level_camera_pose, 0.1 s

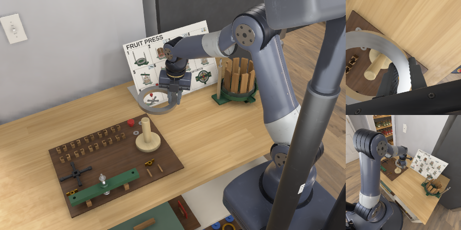R -28 827 965, -7 100 3, 99 7 -11, 21. Base. Camera 1041, -3 68 73, 100 4 0
R493707491493600503599507489021 B500500500

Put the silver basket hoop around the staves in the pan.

R506704500495600502596506474010
